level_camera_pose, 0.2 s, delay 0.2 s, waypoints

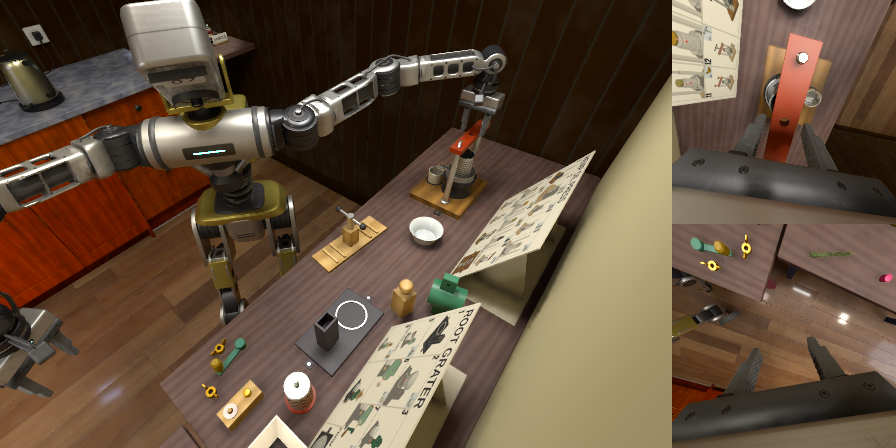R -519 599 234, 0 100 0, -10 0 -99, 63. L 411 574 956, 0 100 1, -76 0 65, 50. Base. Camera 846, -3 72 70, 100 4 0
R370650309500600500490500401063 L603644489500600501424500565050 B500500500

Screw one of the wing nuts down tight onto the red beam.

R370650309500600500490500400063 L597630481499600501424499565049
